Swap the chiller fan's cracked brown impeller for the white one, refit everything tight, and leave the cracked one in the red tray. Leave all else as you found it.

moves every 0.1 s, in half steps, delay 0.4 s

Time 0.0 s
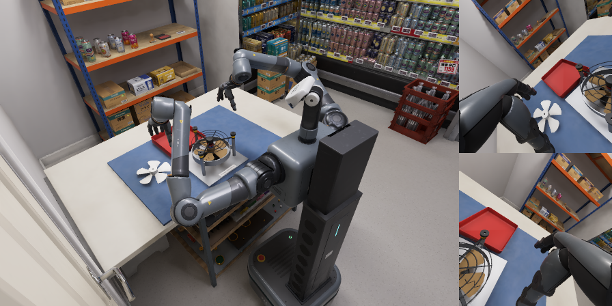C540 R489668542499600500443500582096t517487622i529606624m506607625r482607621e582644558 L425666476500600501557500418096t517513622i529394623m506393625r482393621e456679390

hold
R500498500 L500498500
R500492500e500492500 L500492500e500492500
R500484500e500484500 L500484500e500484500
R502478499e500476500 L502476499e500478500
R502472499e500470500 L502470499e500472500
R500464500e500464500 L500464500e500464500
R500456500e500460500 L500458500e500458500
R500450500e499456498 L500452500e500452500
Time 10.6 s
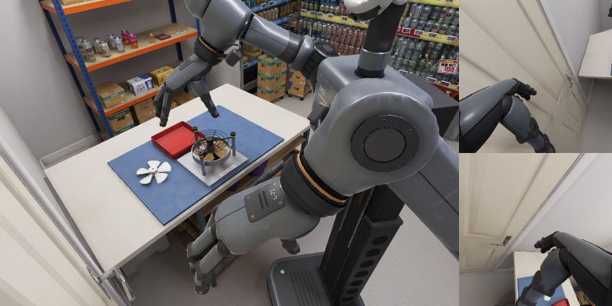C540 R472584384500600499401500488096t517487622i529606623m506607625r482607621e502559474 L501582297500600500599500512096t517513622i529394623m506393625r482393621e591594284

E446502
hold
hold
hold
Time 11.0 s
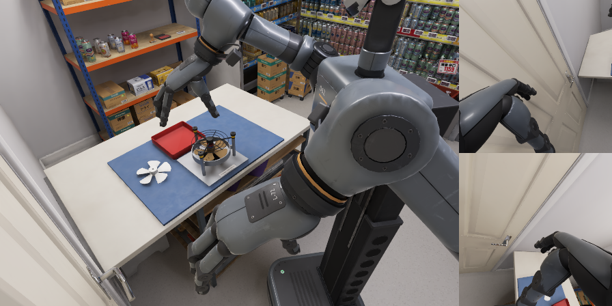C540 R472584384500600500401500488096t517487622i529606623m506607625r482607621e502559474 L501582297500600500599500512096t517513622i529394623m506393625r482393621e591594284

hold
hold
hold
hold
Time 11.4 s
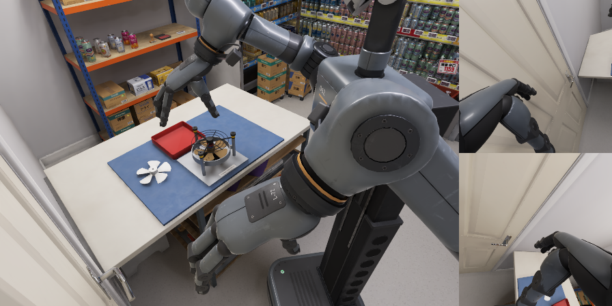C540 R472584384500600499401500488096t517487622i529606623m506607625r482607621e502559474 L501582297500600500599500512096t517513622i529394623m506393625r482393621e591594284

Rr500499500
Rr502482501
Rr504452490
Rr505438462
Rr503457451
Rr501483463
Rr500498481
Rr500500492
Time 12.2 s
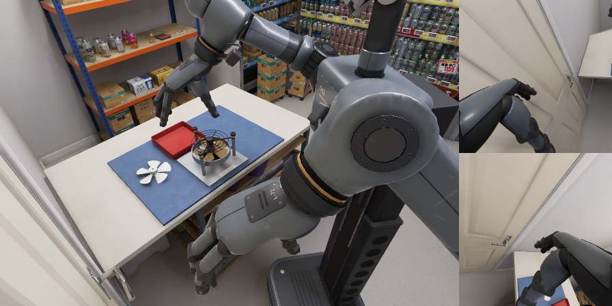C540 R472584384500600499401500488096t517487622i529606623m506607625r484584621e502559474 L501582297500600500599500512096t517513622i529394623m506393625r482393621e591594284

Rr500500495
R502500499499500498500
R502504493495500497500
R504510483488500495500
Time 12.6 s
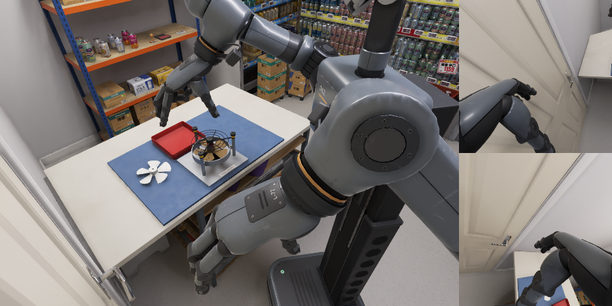C540 R472584384500600499401500488096t517487622i529606623m506607625r487540572e502559474 L501582297500600500599500512096t517513622i529394623m506393625r482393621e591594284

R509514474482500492500
R514516467477500489500e494514502
R517518459470500484500e494516505
R520516450463500479500e491524505
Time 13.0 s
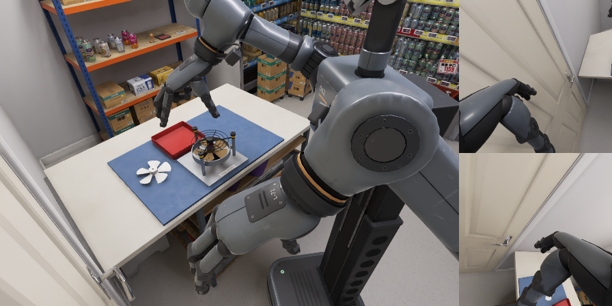C540 R473584383501600498401500488096t517487622i529606623m506607625r487540567e502560474 L501582297500600500599500512096t517513622i529394623m506393625r482393621e591594284

R528514444457502472500e487536503
R532510440451506466500e486542505
R534502438447508458500e487544506
R538492437442510452500e488548508
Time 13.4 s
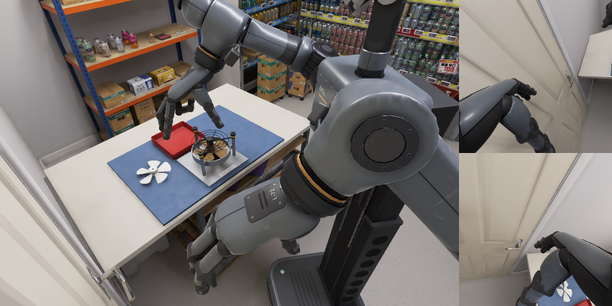C540 R475587375509598480401506487096t517487622i529606623m506607625r487540567e500563474 L501582297500600500599500512096t517513622i529394623m506393625r482393621e591594284

R537480439440514444500e489552509
R533466444436518433500e491558514
R526452454433520426500e492562512
R516436467432520419500e495568518
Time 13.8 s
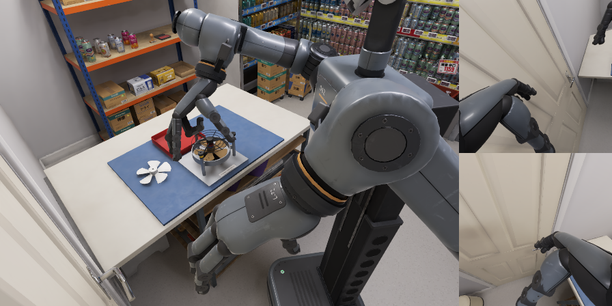C540 R482589361529580448404525485096t517487622i529606623m506607625r487540567e498571475 L501581297500600500599500512096t517513622i529394623m506393625r482393621e591594284

R510420484429518413500e498570515
R501408502429516410500e501566513
R489398521428514406500e505564517
R470400542428512403500e507564517
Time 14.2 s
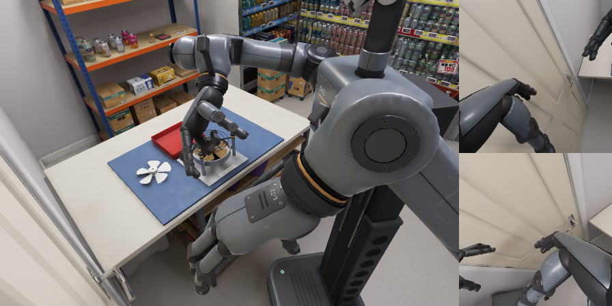C540 R490580347546528416421557476096t517487622i529606623m506607625r487540567e496583477 L501582297500600500599500512096t517513622i529394623m506393625r482393621e591594284

R448410562426510397500e510568515
R427426580425508396500
R410448597425508393500
R402474610425506396500
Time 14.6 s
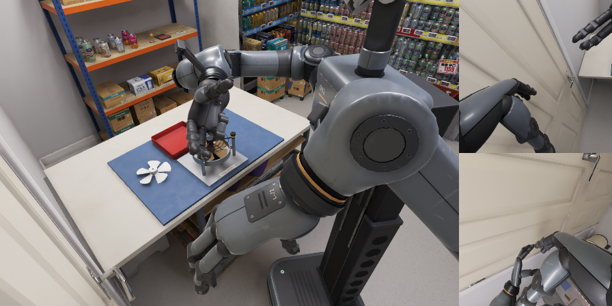C540 R489558347529454416462575446096t517487622i529606623m506607625r487540567e496596480 L501582297500600500599500512096t517513622i529394623m506393625r482393621e591594284

R400496619422506398500e524566516
R404520624422508401500e526558517
R411542629421510404500e529556517
R419566629421512410500e532558515
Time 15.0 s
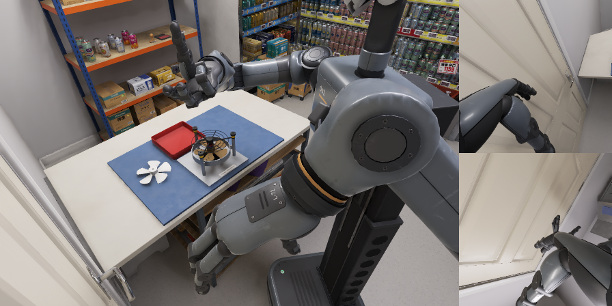C540 R473540365471415456507544411096t517487622i529606623m506607625r487540567e499610485 L501582297500600500599500512096t517513622i529394623m506393625r482393621e591594284

R430584630421514415500e533556514
R443598629422518420500e534554515
R455612627424522423500e539552514
R462634626424530423500e545554511
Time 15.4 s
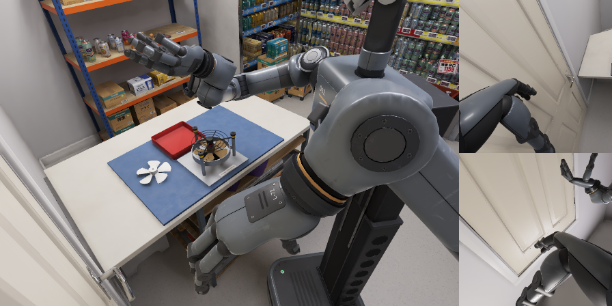C540 R450545395416446503511477403096t517487622i529606623m506607625r487540567e504623489 L501582297500600500599500512096t517513622i529394623m506393625r482393621e591594284

R463664634424538423500e553560509
R471686637427546426500e562562510
R489688630434550430500e563558508
R509678617442552437500e561550505
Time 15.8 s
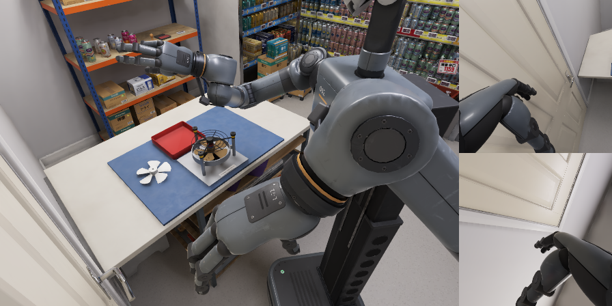C540 R437569424405512527472430434096t517487622i529606623m506607625r487540567e512634492 L501582297500600500599500512096t517513622i529394623m506393625r482393621e591594284

R527666607448554444500e559544504
R542644593458552452500e556536504
R550626581465548457500e552530502
R552608569471544461500e547524502
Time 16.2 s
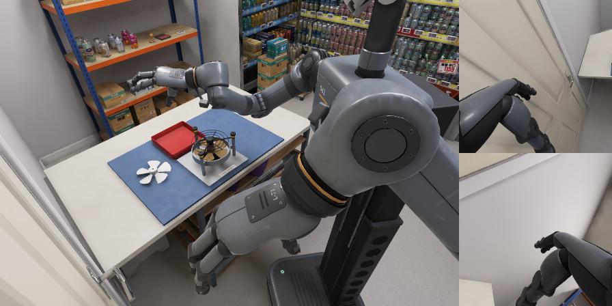C540 R434609452437572527423436490096t517487622i529606623m506607625r487540567e525647495 L501582297500600500599500512096t517513622i529394623m506393625r482393621e591594284

R550590557478538469500e540518503
R544568544483532475500e532514504
R536552532489526481500e523510501
R527536522492518485500e517506501
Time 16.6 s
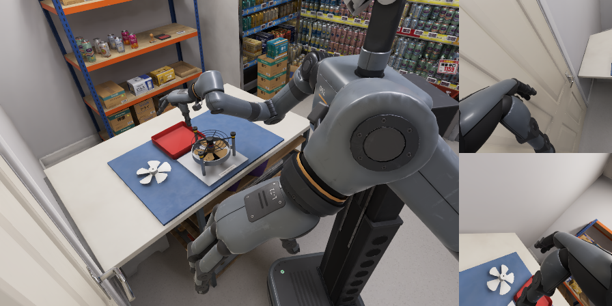C540 R444642472475596513412472539096t517487622i529606623m506607625r487540567e538656495 L501581297500600500599500512096t517513622i529394623m506393625r482393621e591594284

R516518512496510493500
R507506505
hold
hold
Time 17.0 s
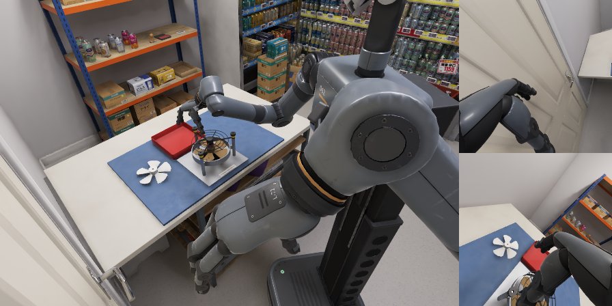C540 R455658481496600502422496562096t517487622i529606623m506607625r487540567e546659496 L501582297500600500599500512096t517513622i529394623m506393625r482393621e591594284

R500488500
R498478501t500503501i500498501m500497500
R497480503499506498500t500508502i499492501m500492500
R497496503500516497500t500512501i499489501m500488500
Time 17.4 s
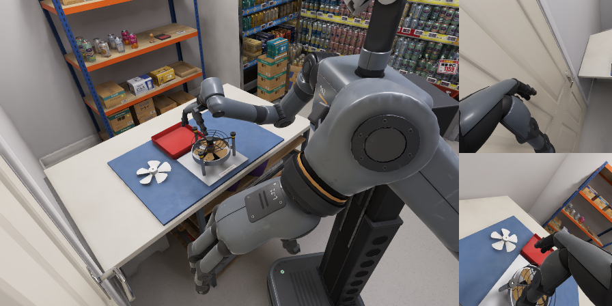C540 R457661483499600500425500566096t517487622i529606623m506607625r487540567e548659496 L501582297500600500599500512096t517513622i529394623m506393625r482393621e591594284

R498538501502526499500t500510501i499488500m500488500
R498578501500534500500t500511500i499489500m500488500
R498594501500536500500t500511500i499488500m500488500
R500588500500534500500t500511500i499488500m500488500e517514480
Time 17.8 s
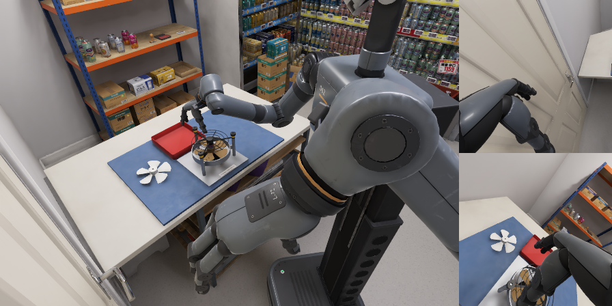C540 R457658483500600500426500567096t517490623i529602625m506604625r487540567e545659495 L501582297500600500599500512096t517513622i529394623m506393625r482393621e591594284

R500574500500528500500t500511500i499489500m500488500
R500556500500522500500t500510500i499488500m500488500
R500534500500514500500t500510500i500495500m500493500
R500518500500508500500t500509500i500495500m500495500
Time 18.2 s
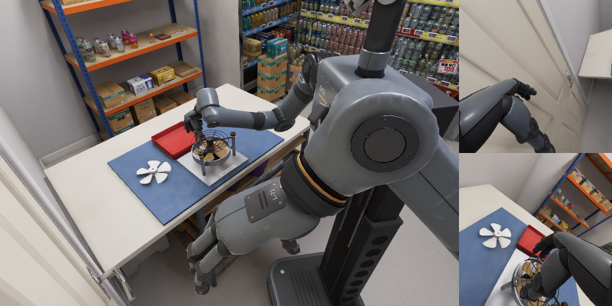C540 R457671483501600500443500582066t517505624i527587625m506588625r487540567e547662490 L501582297500600500599500512096t517513622i529394623m506393625r482393621e591594284

R500506500t500503499i500496499m500497499
Rt501518496i499487498m500488497r500500498
Rt499500500i500499500m500499500r500500501
Rt501512498i500495499m500495499r500500499
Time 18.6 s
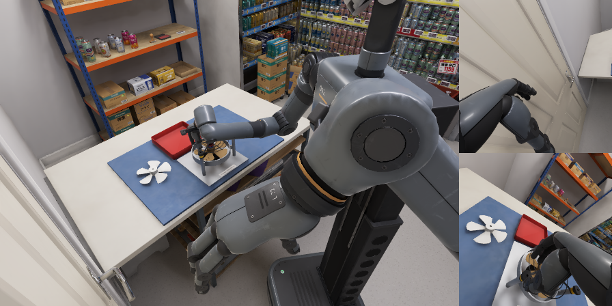C540 R457684483501600500458500591039t517518624i526573625m506573625r487540567e549663487 L501582297500600500599500512096t517513622i529394623m506393625r482393621e591594284

Rt499493502i500506501m500505502r500500501
Rt500495501m500503501
R501502502
R508506503
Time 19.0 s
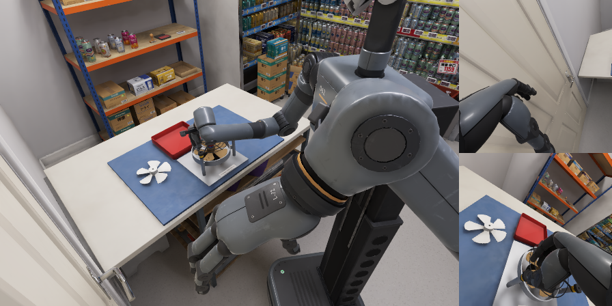C540 R457685483501600500459500591019t517530622i525565624m506566623r487540566e549663487 L501582297500600500599500512096t517513622i529394623m506393625r482393621e591594284

R514512507
R512526508
R507540505
R503542500
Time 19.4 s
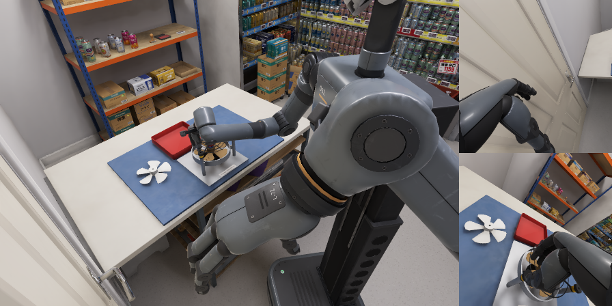C540 R457685483501600500459500591029t517524624i526570625m506570625r487540567e549663487 L501582297500600500599500512096t517513622i529394623m506393625r482393621e591594284

R500534500t500504500i500497500m500497500
R500520500t500506500i500495500m500495500
R500512500t500506500i500495500m500495500
Rt500505500i500495500m500495500
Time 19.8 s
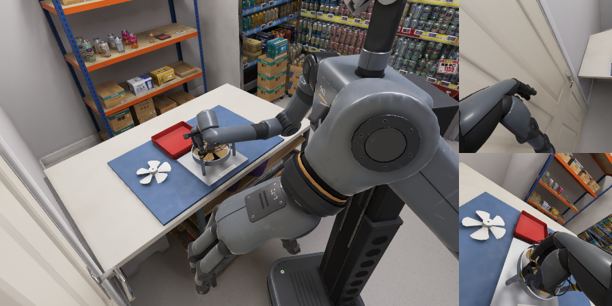C540 R459690484501600500459500591030t517524624i526571625m506570625r487540567e553664487 L501581297500600500599500512096t517513622i529394623m506393625r482393621e591594284

Rt500499500i500495500m500495500
Ri499495500m500499500
Rt500505499i500498499m500499499
Rt501512497i500498498m500497498r500500498
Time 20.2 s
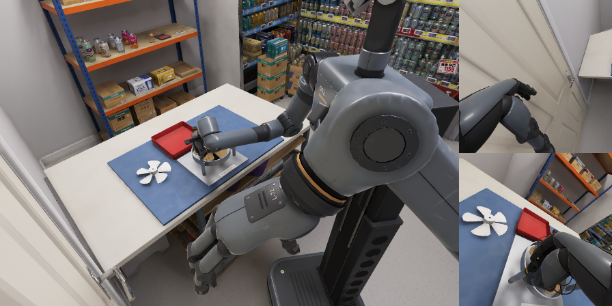C540 R459696484501600500459500591022t517528624i525566625m506566625r487540567e554665487 L501582297500600500599500512096t517513622i529394623m506393625r482393621e591594284

Rt501513497i500498499r500500497
R500500500498496501500i500496499
R500500500498478501500t501517495i499492498m500493497r500500497
R500500500500458500500t502522493i499489497m500490496r500500497e525492544
